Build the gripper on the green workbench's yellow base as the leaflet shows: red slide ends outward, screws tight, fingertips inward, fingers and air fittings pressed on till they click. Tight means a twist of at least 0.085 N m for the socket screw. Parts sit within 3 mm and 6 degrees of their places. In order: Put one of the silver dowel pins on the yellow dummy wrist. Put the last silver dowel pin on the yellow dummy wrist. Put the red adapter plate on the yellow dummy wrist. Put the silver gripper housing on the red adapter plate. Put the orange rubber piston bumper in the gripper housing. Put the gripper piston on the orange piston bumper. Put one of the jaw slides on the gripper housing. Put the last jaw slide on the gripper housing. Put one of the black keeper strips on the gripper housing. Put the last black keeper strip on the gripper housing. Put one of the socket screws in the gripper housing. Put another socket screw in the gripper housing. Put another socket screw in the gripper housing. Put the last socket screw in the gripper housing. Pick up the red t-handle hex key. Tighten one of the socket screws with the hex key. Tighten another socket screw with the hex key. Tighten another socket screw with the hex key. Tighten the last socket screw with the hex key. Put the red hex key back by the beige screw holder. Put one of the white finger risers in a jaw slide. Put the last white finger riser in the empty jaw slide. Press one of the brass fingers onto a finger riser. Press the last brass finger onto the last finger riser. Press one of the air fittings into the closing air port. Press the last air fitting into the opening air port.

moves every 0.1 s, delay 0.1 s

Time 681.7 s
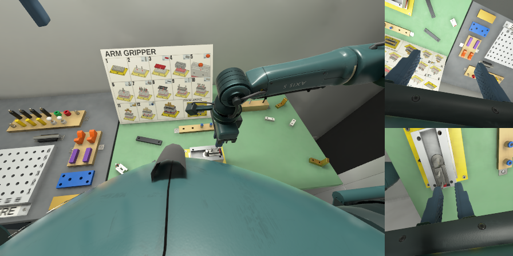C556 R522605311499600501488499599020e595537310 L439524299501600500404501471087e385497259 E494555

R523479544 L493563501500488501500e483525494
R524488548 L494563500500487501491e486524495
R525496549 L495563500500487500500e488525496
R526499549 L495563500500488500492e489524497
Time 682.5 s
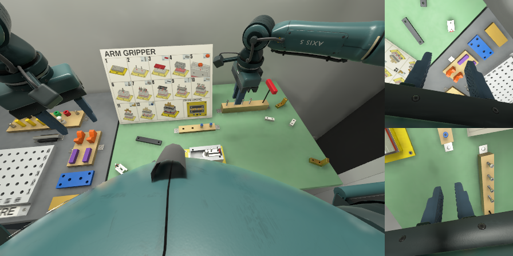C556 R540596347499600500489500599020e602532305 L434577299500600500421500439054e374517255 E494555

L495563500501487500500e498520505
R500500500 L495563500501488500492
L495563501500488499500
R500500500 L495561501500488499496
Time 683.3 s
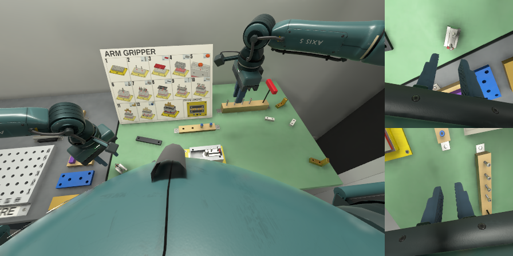C556 R541596348500600501488499599020e602532305 L430624299500600500444500417033e375534262 E494555

hold
hold
hold
hold
L508508494
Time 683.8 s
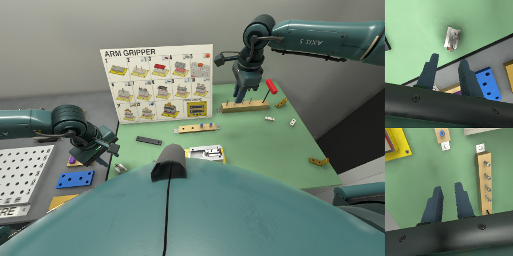C556 R541597347499600501488499599020e602532305 L430625299500600500444500417033e375535263 E494555

L514516488
L513522489
L507522495501500500500e504518505
L502519498e502517501
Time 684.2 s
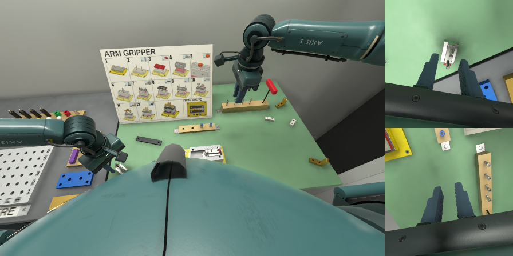C556 R541597347499600501488499599020e602532305 L434632296500600500444500417033e377538266 E494555

L500513500
L500506501
L500502500
hold
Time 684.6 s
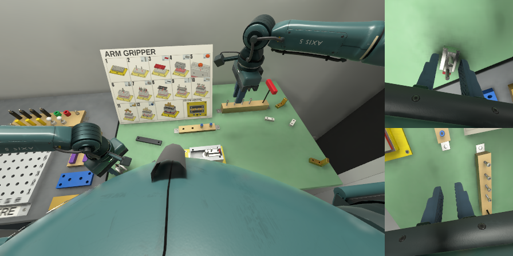C556 R541597347499600501488499599020e602532305 L434637296500600500444500417033e377543267 E494555

L500500499500499500467
hold
L500500500500500500500
hold
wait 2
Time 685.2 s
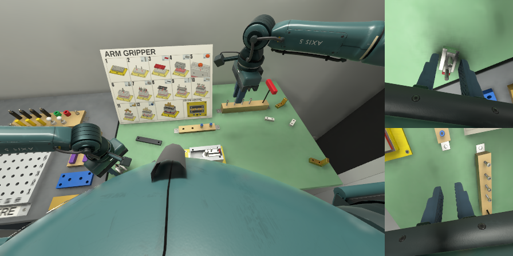C556 R541597347499600501488499599020e602532305 L435637295500600500445500417033e377543266 E494555

hold
hold
hold
hold
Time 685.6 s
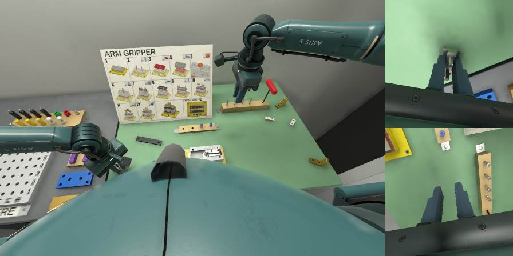C556 R541597347499600501488499599020e602532305 L434637295500600500445500417012e377543266 E494555

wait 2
L508483501500497500500
L518467502500493500500
L529457502500489500500
L536456502500487500500
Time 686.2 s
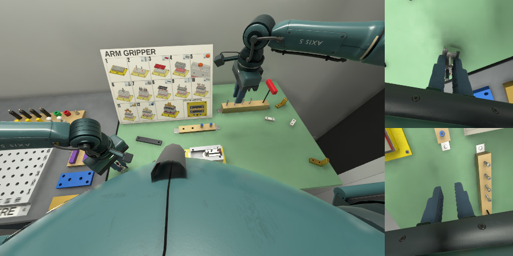C556 R541597347500600501488499599020e602532305 L438630296500600501449500414012e378541267 E494555

L542458504500486500500e521485530
L546464504500485500500e529485535
L551473504499485500500e537490539
L555482505500485500500e542497539
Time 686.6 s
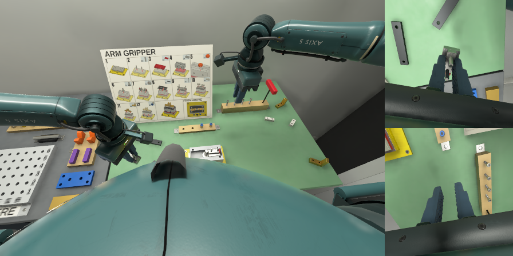C556 R541597347500600501488499599020e602533305 L455613298499600501467500405012e386535279 E494555

L557491505500485499500e549502537
L558496505500486499500e553504534
L559499505500486499500e556505530
L559501505500485500500e556507524
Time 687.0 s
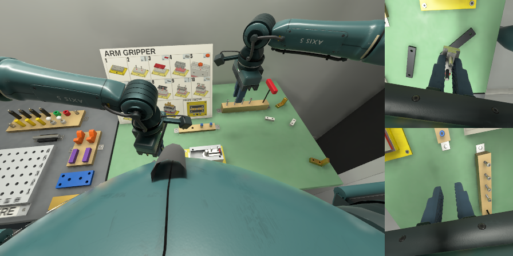C556 R541597347500600501488499599020e602532305 L478608300499600500488500401012e406535295 E494555

L555501505500486500500e554505518
L550501504500488499500e548504512
L534506503501492499500e531509506
L518511502501496499500e516511502
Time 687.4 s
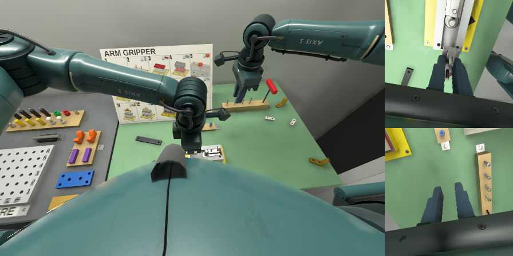C556 R541596347500600501488499599020e602532305 L501608302499600499508500400012e429537303 E494555

L505510501e506506501
hold
hold
L500498501
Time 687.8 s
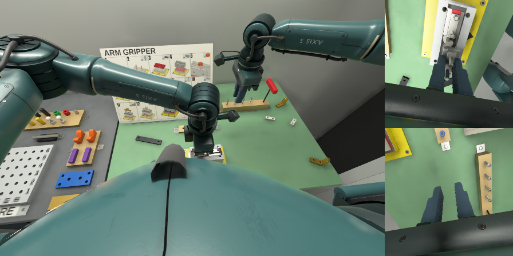C556 R541596347500600500488500599020e602532305 L506611303500600500511500401012e433539304 E494555

Re499497501
L499503501505500501500
L498507501509499502500
L498509501509499502500
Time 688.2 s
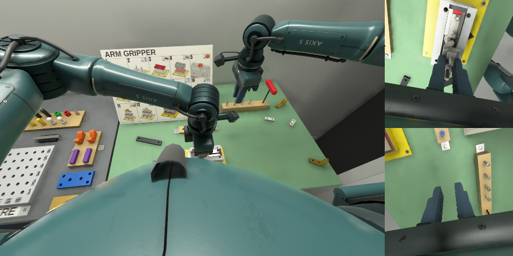C556 R541597348499600501488499599020e602533305 L506613303499600503511503401012e434539304 E494555

L499506502507499501500
L499504501504500501500
L500503500
L500502498
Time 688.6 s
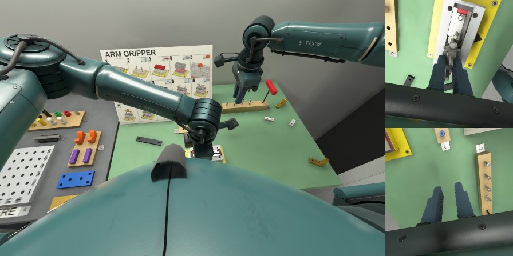C556 R541597347500600501488499599020e602533305 L505616304497599513512513402012e436539304 E494555

L500502498
L500502499496500499500
L500503500492500499500
L500503501490500499500
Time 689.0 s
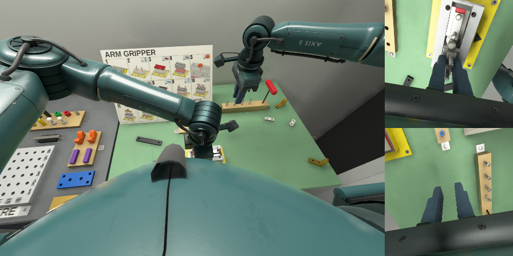C556 R541597347499600501488499599020e602533305 L505617303497599511512512401012e436540304 E494555

L500504501491500499500
L500504501
L500505501
hold
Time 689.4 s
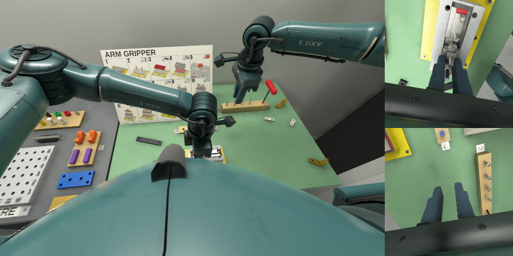C556 R541597347500600501488499599020e602533305 L505619304498600499512500401012e434543304 E494555

L500501500
hold
hold
hold
L500500500500500500514
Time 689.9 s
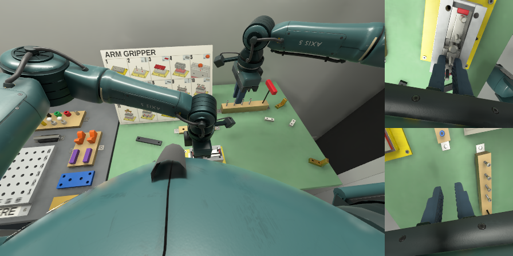C556 R541597347500600501488499599020e602533305 L505620304498600500512500401012e434543304 E494555

L500500500500500500508
hold
hold
hold
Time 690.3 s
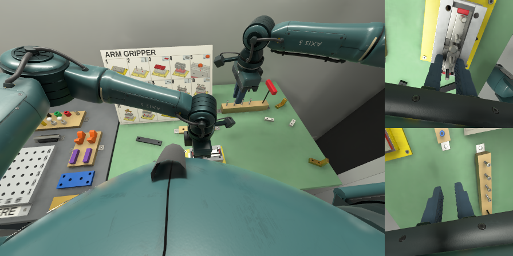C556 R541597347500600501488499599020e602533305 L505620304498600500512500401020e434543304 E494555

hold
L500490500
L498478500
L491465504500502500500
L480460508499504500504
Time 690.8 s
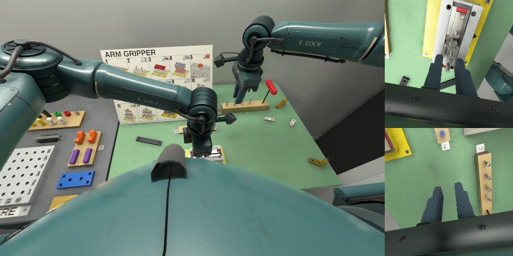C556 R541597347499600501488499599020e602533305 L504614304498600500512500401020e433541304 E494555

L464470515499505500500
L450486520500506500507
L443496523500506500500
L442500523500506500503
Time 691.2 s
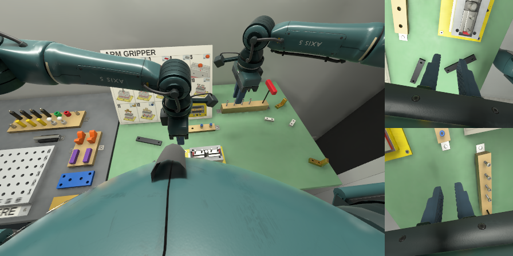C556 R541597348499600501488499599020e602533305 L491603309499600500505500400027e419534301 E494555

L443502523500506500500
L444505523500505500503
L445513522499505500500e468502478
L447522520499506500503
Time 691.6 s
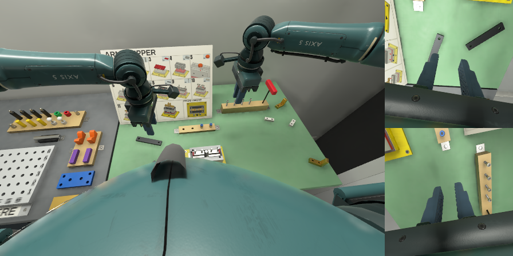C556 R541597347499600501488499599020e602533305 L467604319500600500497500400033e399534291 E494555

L453533519500506500500
L459542516501506501503
L464546515500506501500
L467546513500506500500
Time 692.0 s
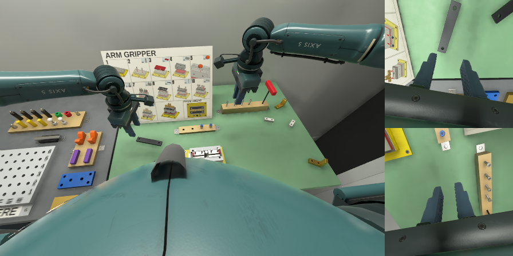C556 R541598347500600501488499599020e602533305 L445620327499600499487499401039e390539283 E494555

L472540511500505500500
L479531507501503500500
L490517505
hold
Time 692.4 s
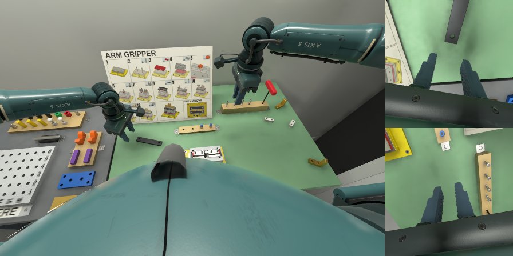C556 R541598347500600501488499599020e602533305 L434635330500600499481499402039e389547281 E494555

hold
hold
hold
hold
L511505498500501500500
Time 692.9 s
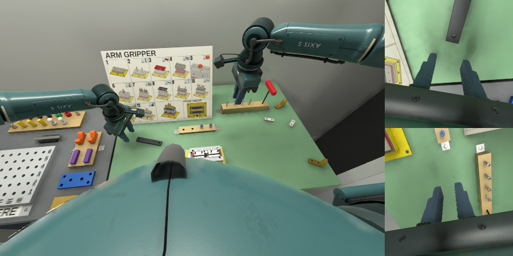C556 R541598347500600501488499599020e602533305 L434636331500600499482499402039e389548281 E494555

L520510496
L518513497
L508512499
L502508499
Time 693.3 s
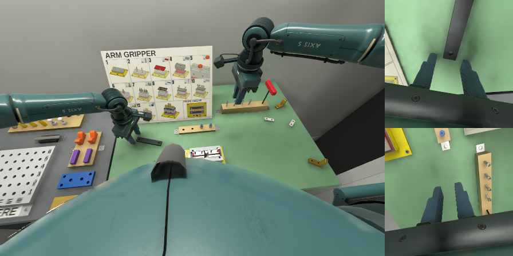C556 R541598347499600501488499599020e601533305 L440640330499600499481499402039e392550284 E494555

hold
hold
L500500500500500500461
hold
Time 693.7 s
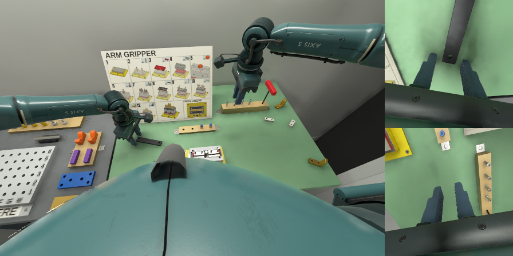C556 R541598347500600501488499599020e602533305 L440641330499600499481499402039e393551284 E494555

hold
hold
hold
hold
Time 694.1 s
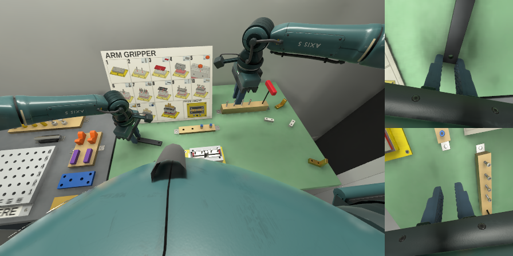C556 R541598347500600501488499599020e602533305 L440641330499600499481499402020e393551284 E494555

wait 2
L502491499
L505480498500499500500
L513468495500497500500e497482502
L520462491500495500500
